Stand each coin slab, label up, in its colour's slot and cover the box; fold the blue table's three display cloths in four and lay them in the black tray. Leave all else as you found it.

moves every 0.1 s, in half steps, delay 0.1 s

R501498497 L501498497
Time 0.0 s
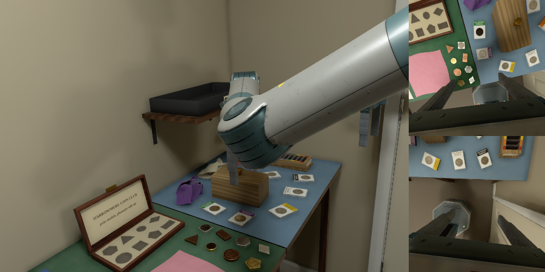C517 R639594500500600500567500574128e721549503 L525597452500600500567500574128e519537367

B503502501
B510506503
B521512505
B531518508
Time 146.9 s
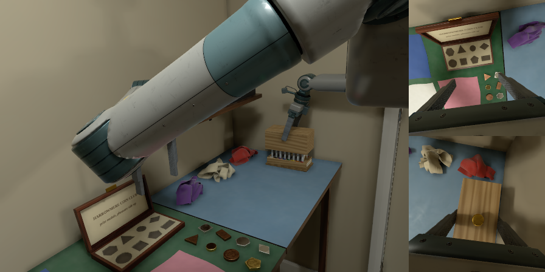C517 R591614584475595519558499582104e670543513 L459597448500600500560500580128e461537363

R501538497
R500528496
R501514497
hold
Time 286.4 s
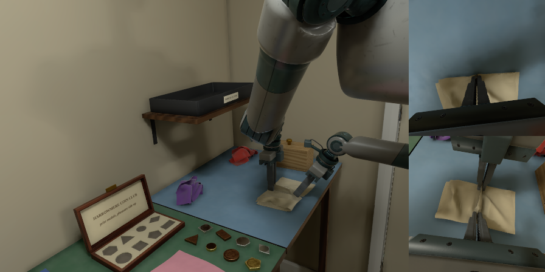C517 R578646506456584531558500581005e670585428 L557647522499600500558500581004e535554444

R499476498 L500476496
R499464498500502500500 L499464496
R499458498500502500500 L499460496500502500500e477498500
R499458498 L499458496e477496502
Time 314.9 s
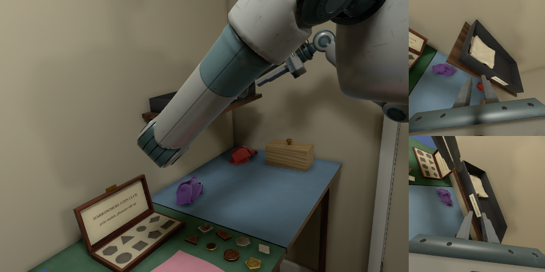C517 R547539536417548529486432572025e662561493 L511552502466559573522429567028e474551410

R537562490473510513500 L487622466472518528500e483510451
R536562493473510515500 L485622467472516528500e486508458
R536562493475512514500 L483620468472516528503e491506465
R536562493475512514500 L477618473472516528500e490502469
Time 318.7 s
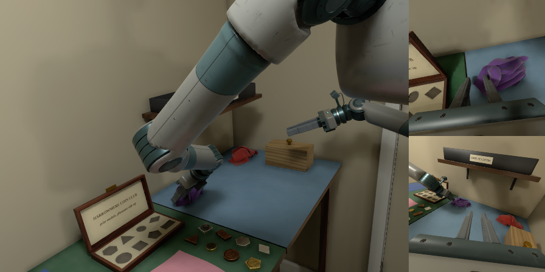C517 R576590532410534526527500596025e684578445 L463642505449575542563500578037e472553405

L498514501
L500510500
L501510497
L501508497
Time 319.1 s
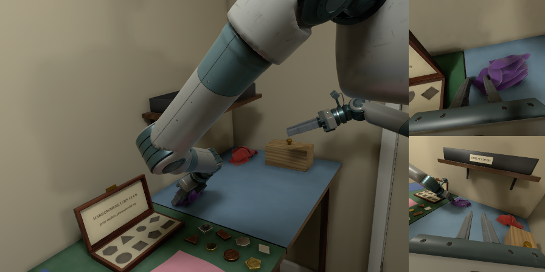C517 R576590532410534526527500596025e684578445 L463644505449575542563500578037e473554406

L501508497
hold
hold
hold
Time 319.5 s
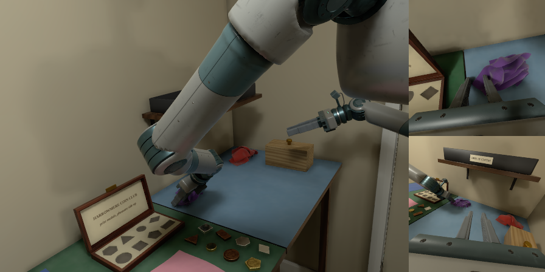C517 R576590532410534526527500596025e684578445 L463645505449575542563499578037e474554406

hold
L500504494503500497500
L497502493506500493492
L497502493506500493500
L497500493503500497491
L498500494
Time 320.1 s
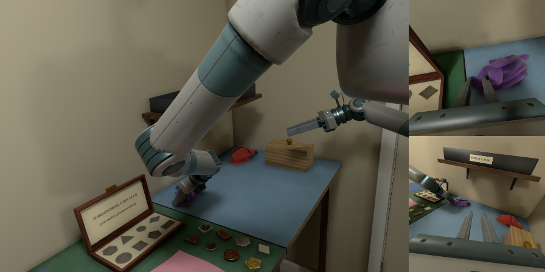C517 R576590532410534526527500596025e684578445 L463645505451575544563495578029e473555404

hold
hold
L499500498500500500495
hold
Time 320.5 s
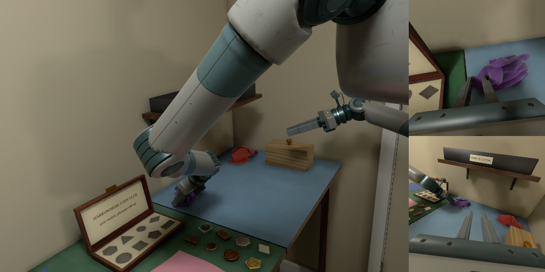C517 R576590532410534526527500596025e684578445 L463645505451575545563495578028e473555403

hold
hold
L499502496500500500493
hold
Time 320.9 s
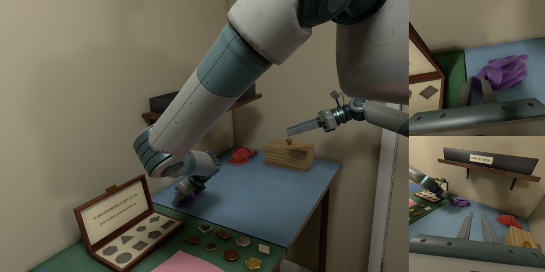C517 R576590532410534526527500596025e684578445 L463645505451575545563494578017e473555403

hold
hold
L499502496498498501496
hold
hold
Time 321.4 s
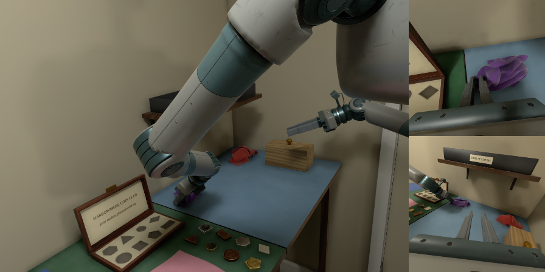C517 R576590532410534526527500596025e684578445 L463645505451575545563494578013e473555403

hold
L500502496499500498493
L500502496499500498493
L501502497
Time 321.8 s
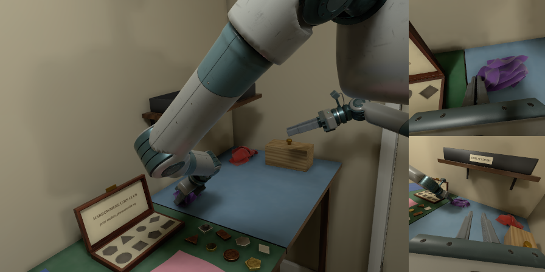C517 R576590532410534526527500596025e684578445 L462645505451575545562495578003e473555403

L501502497498500501495
hold
hold
hold
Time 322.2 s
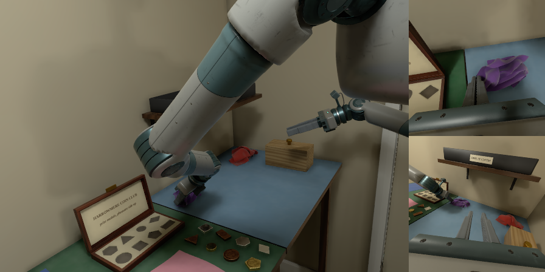C517 R576590532410534526527500596025e684578445 L462645505451575544562495578002e473555403

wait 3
L503494497
L509486495498502501500
L514472492499504503500
L518460491497506503500e481484496
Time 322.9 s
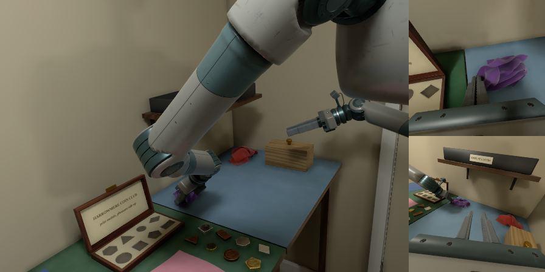C517 R576590532410534526527500596025e684578445 L463644504451575544563496578002e472555403

L520454490497506503500e480482497
L522452490498504505500e482482498
L526454490498504505500
L531452490498506505500
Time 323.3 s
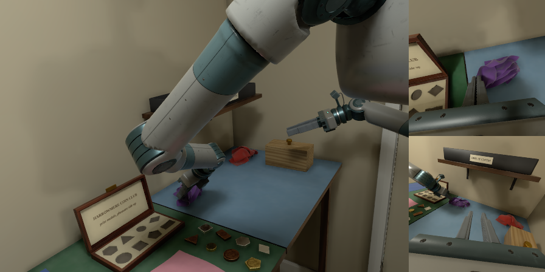C517 R576590532410534526527500596025e684578445 L467637503451574545566498575002e469552401

L542444492499510503500
L555436492501516502500
L564432495503518503500
L569430495503518503500e485486499
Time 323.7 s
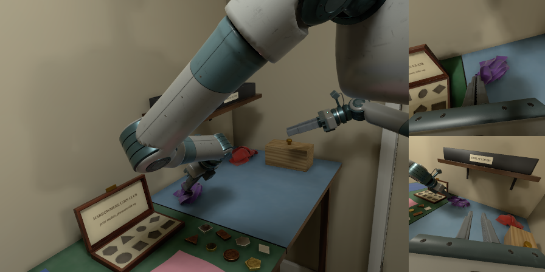C517 R576590532410534526527500596025e684578445 L474627501452574548570500571002e466550400

L571432494503518503500e487484505
L571432494503518503500
L573432494503518503500
L571430496503518503500
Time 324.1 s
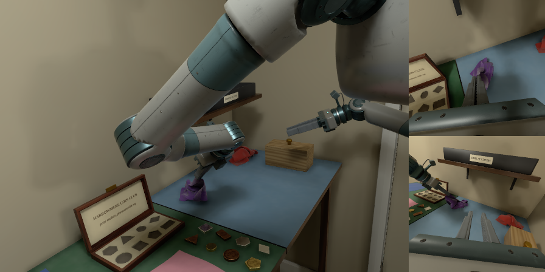C517 R576590532410534526527500596025e684578445 L486616501456572554578500563002e464548400

L571430496503518503500
L571430496503520503500e497486520
L570430499503520503500e497482525
L567428502503520503500
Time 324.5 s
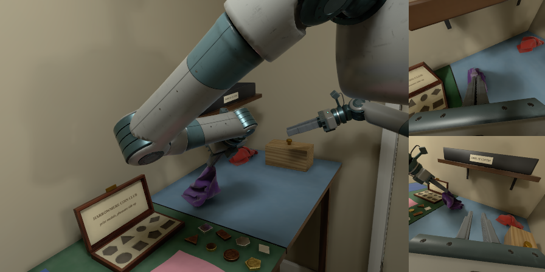C517 R576590532410534526527500596025e684578445 L499604500461570560584500554002e463546401

L563424508503518501500
L562424510503518501500
L557420514505518502500e500476539
L557420519505518502500
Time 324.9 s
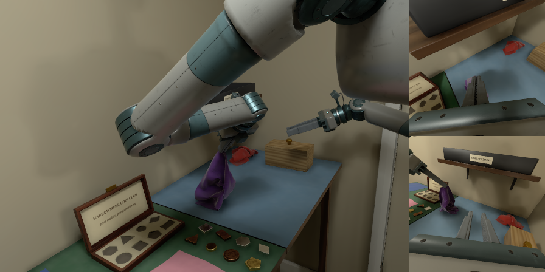C517 R576590532410534526527500596025e684578445 L510591501468569565590500544002e463543406

L555420520505518502500
L555420520505520502500
L553416520505520502500e501466542
L550416519505520502500e502462544
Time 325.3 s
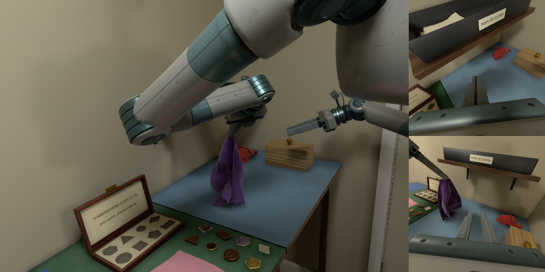C517 R576590532410534526527500596025e684578445 L519578505474566571594500534002e464539413

L545414517505516502500e499460543
L542416514504516500500e502462540
L535416512506512500500e504464537
L530416510507510502500e501464536
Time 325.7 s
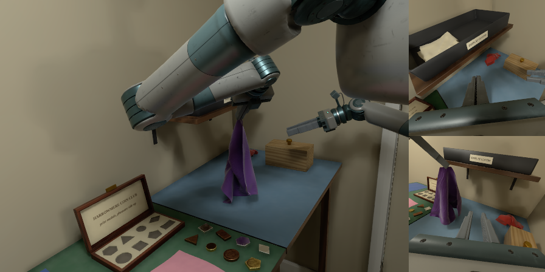C517 R576590532410534526527500596025e684578445 L527563508481564575597500525002e464533420

L524416508507508502500e500462534
L522414507507508502500e502460533
L520414507507508502500e501458532
L519416505507508502500e501458530
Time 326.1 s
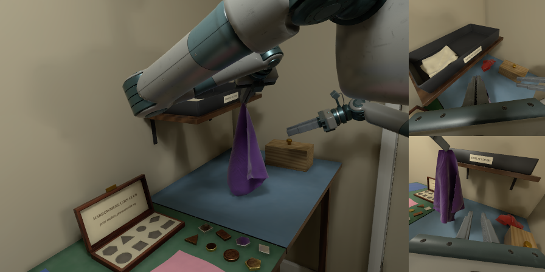C517 R576590532410534526527500596025e684578445 L531549510484561578598500520002e465526426

L517428504507506502500e501464525
L514444503505504502500
L509466501
L504482499503502501500
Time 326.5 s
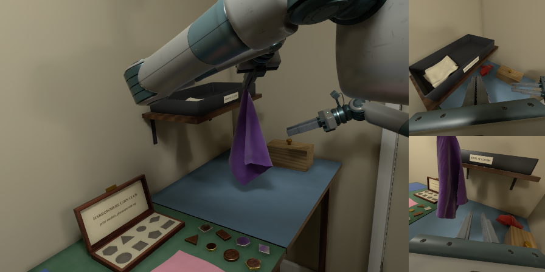C517 R576590532410534526527500596025e684578445 L534538511486558580599500517002e465520431

hold
hold
hold
hold
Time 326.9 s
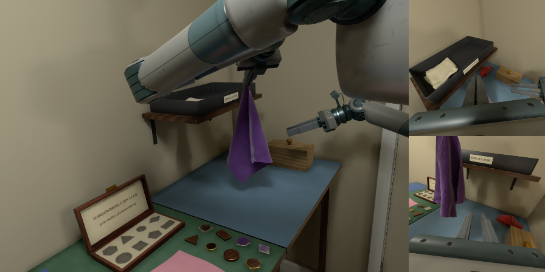C517 R576590532410534526527500596025e684578445 L534536511487557581599501516002e465519432

hold
hold
L499500496
hold
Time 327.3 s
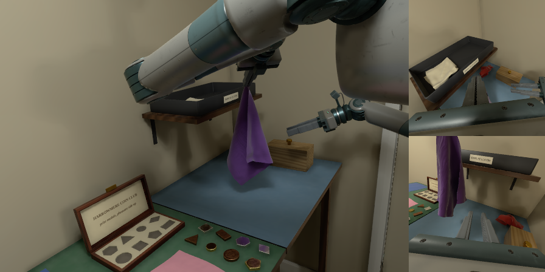C517 R576590532410534526527500596025e684578445 L534536511487557581599501516002e465519432

hold
hold
hold
hold
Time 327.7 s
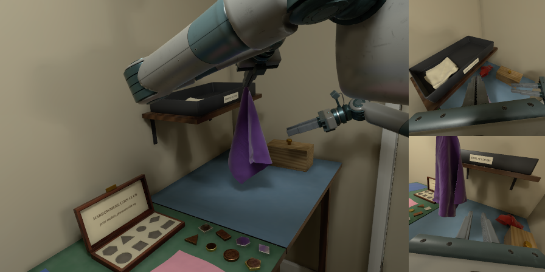C517 R576590532410534526527500596025e684578445 L534537511487557581599501516002e465519432

hold
hold
hold
hold
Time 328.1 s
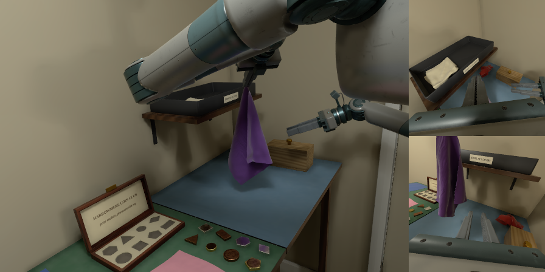C517 R576590532410534526527500596025e684578445 L534537511487557581599501516002e465519432

hold
hold
hold
hold
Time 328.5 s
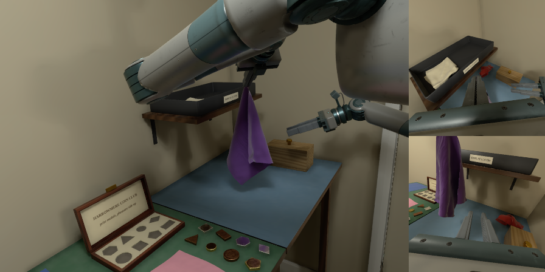C517 R576590532410534526527500596025e684578445 L534537511487557581599501516002e465519432

hold
hold
hold
hold
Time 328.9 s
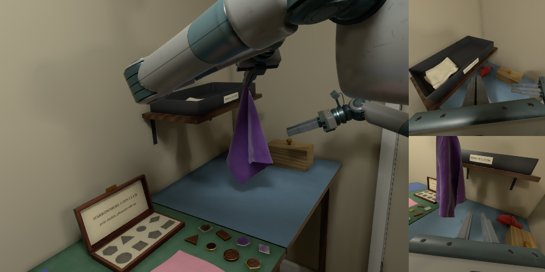C517 R576590532410534526527500596025e684578445 L534537511487557581599501516002e465519432

hold
hold
hold
hold
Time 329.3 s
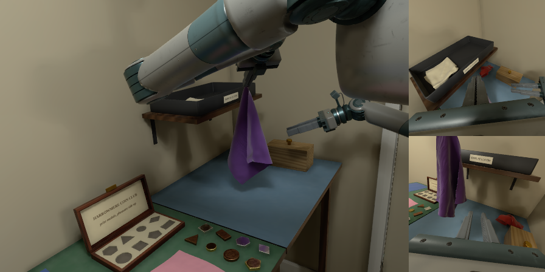C517 R576590532410534526527500596025e684578445 L534537511487557581599501516002e465519432

hold
hold
hold
hold
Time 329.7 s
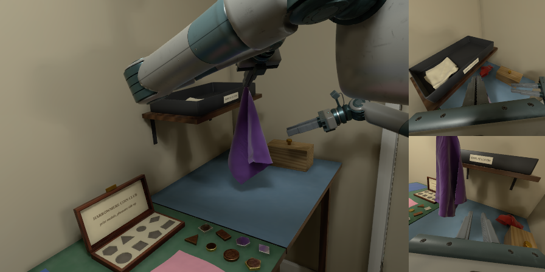C517 R576590532410534526527500596025e684578445 L534537511487557581599501516002e465519432

hold
hold
hold
hold
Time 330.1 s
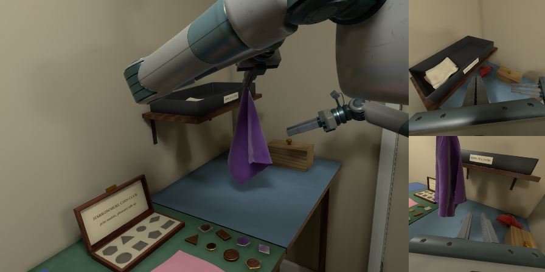C517 R576590532410534526527500596025e684578445 L534537511487557581599501516002e465519432

hold
hold
hold
hold
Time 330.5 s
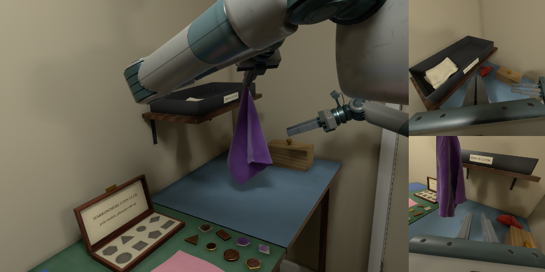C517 R576590532410534526527500596025e684578445 L534537511487557581599501516002e465519432

hold
hold
hold
hold
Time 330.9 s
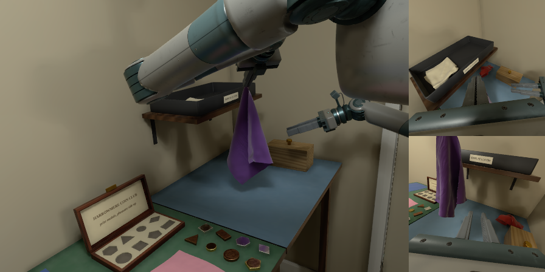C517 R576590532410534526527500596025e684578445 L534537511487557581599501516002e465519432

R492500490501502504500
R482504481503504507503
R469510469503506514500
R460514458505508518503
R454518453506510521500
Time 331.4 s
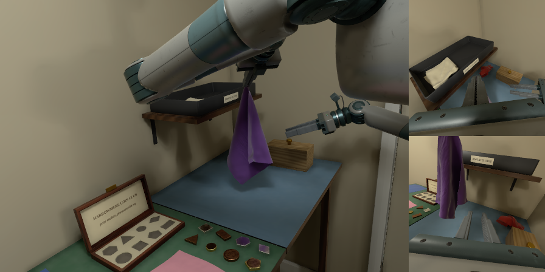C517 R573591530409530528529500596028e682580441 L534537511487557581599501516002e465519432

R453520450509510522503
R450518453509510522500
R451516457508510521500
R453512467505508518500
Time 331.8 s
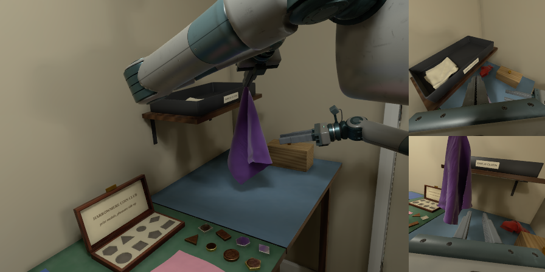C517 R565595522407517534534500594032e675584428 L534537511487557581599501516002e465519432

R459510477503504514500
R461506487504500509500
R463504493503500507500
R469502497
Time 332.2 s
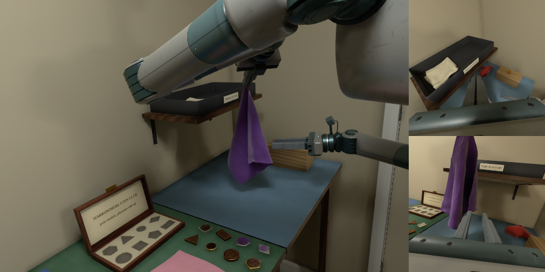C517 R557597518407508537537500593032e666586422 L534537511487557581599500516002e465519432

R475500497501500504500
R486500497
hold
hold
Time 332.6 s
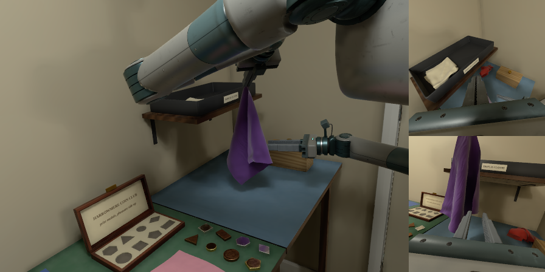C517 R553597518407505537537500593032e662586422 L534537511487557581599500516002e465519432

hold
R494496496
R486496492
R478496493
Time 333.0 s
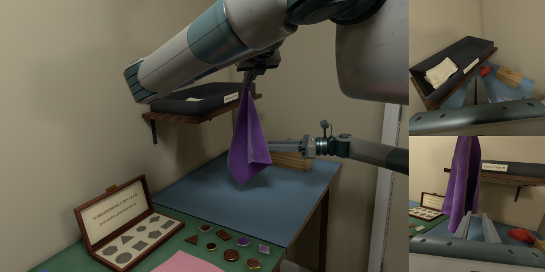C517 R552598517407505537537500593032e662586422 L534537511487557581599500516002e465519432

R471498496
R463500504
R459502509
R460502513
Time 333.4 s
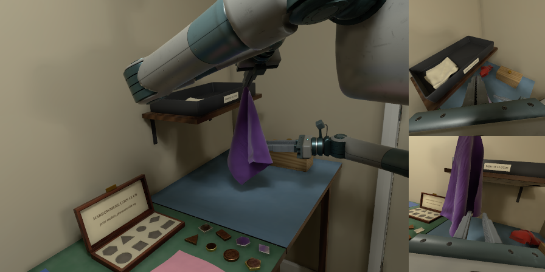C517 R547597517407505537537500593032e658587422 L534537511487557581599500516002e465519432

R462500513e460502518
R475500507
hold
hold
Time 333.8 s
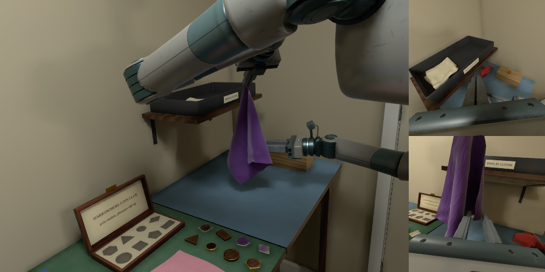C517 R541598520407505537537500593032e652587425 L534537511487557581599500516002e465519432

hold
hold
hold
hold
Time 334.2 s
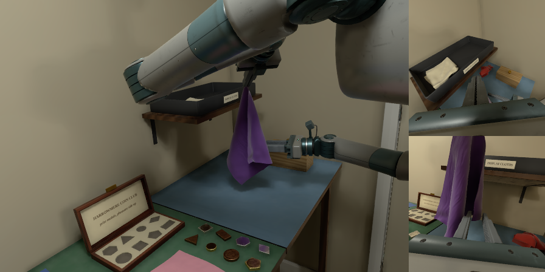C517 R540598520407505537537500593032e652587425 L534537511487557581599500516002e465519432

hold
hold
hold
hold
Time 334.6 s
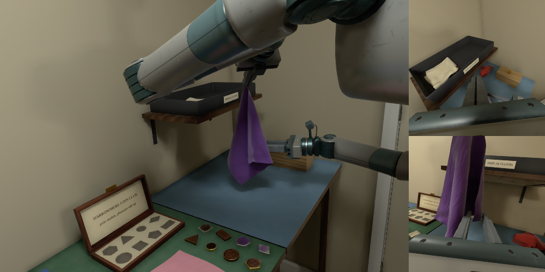C517 R540598520407505537537500593032e652587425 L534537511487557581599500516002e465519432

hold
hold
hold
hold
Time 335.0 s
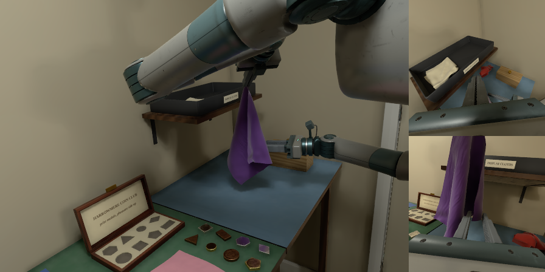C517 R540598520407505537537500593032e652587425 L534537511487557581599500516002e465519432

hold
R500498500500500500490
R501498502500500500481
hold
R503498501
hold
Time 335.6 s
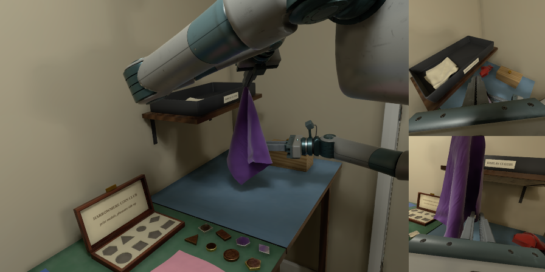C517 R540598520407505537537500593013e652587426 L534537511487557581599500516002e465519432

hold
hold
hold
hold
hold
R501498497
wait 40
R501498497500500500493
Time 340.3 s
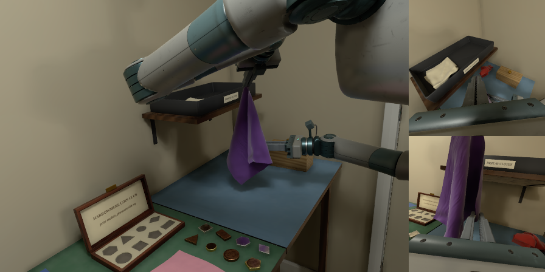C517 R541598520407505537537500593013e652587426 L534537511487557581599500516002e465519432

R501498497500500500493
R501498497500500500495
hold
hold
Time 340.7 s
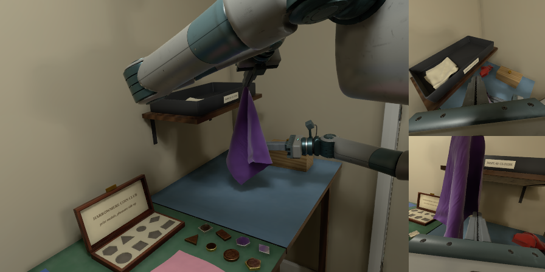C517 R541598520407505537537500593002e652587426 L534537511487557581599500516002e465519432

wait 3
R502496499502500499500
R503490503506500498500 L500498496
R507482506510500494500 L498498494501502502500
R512472510517498489500 L497498493501504502500
R517464515525498486500 L496500491501506504500
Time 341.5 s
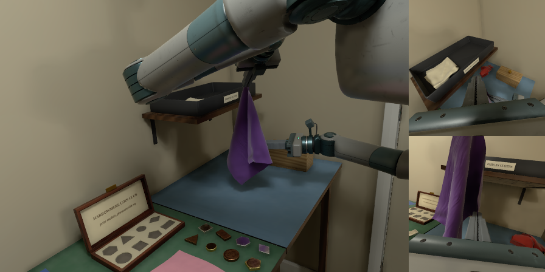C517 R541596521407506537537496593002e653587426 L533537511487557581599501516002e465519431

R520460518528496485500 L498500490503508503500
R520456518530496484500 L498500488503508503500
R520456518530496482500 L498500488501508504500
R517456517530498482500 L498500488501506504500
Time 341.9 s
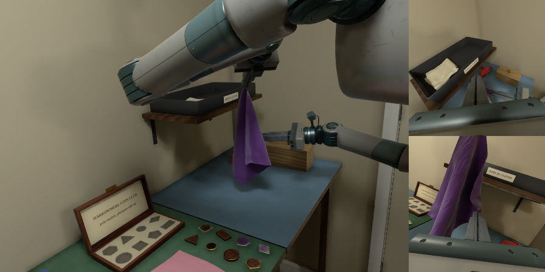C517 R544590524407509536534478591002e657587431 L533537509489556582599502511002e463519428

R518456519530498482500 L496502489501506504500
R520456518530498484500 L496502489501506504500
R520456518530498484500 L495502487501506504500
R519456516528496485500 L497504486503506503500
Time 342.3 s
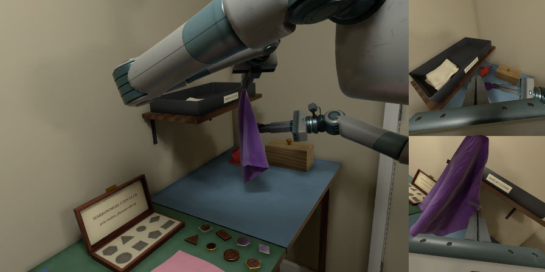C517 R547583528408513537529459586002e661586436 L532538508491555583600504508002e460519426

R518456519528496483500e510494532 L496506484504508505500
R518458519530496482500 L494508485504508505500
R515464516530496482500 L494512483502508506500
R514470514530496482500 L495514482500508506500
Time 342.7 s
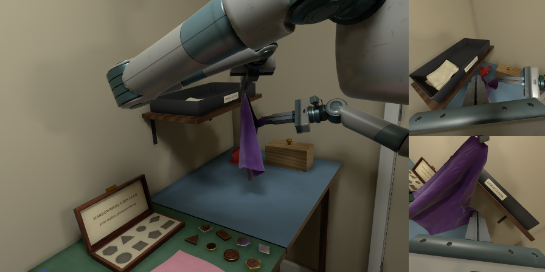C517 R551576531409516537522442579002e664585441 L531539506493553584600507504002e458519422

R512476510527494481500 L495518481500510506500
R512478508526492479500 L494522479499512509500
R509480507524492480500 L493528475499512509500e479500461
R509484507524490480500 L490532474499512509500e480500460
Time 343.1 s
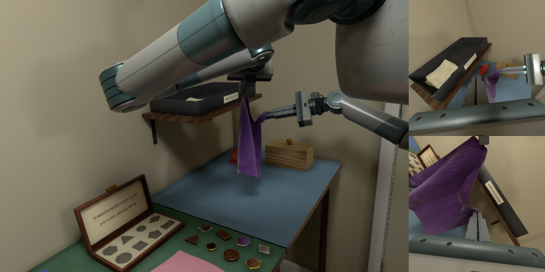C517 R553572533410521537511428569002e668583447 L530542503496553585599511498002e455520417

R507482508526490479500 L490534474501512508500e481504456
R509484507526490479500 L492536473499512509500e481506456
R509484507526492479500 L491534471499512509500e483506455
R509486507524492480500 L491536471500512511500e483506457
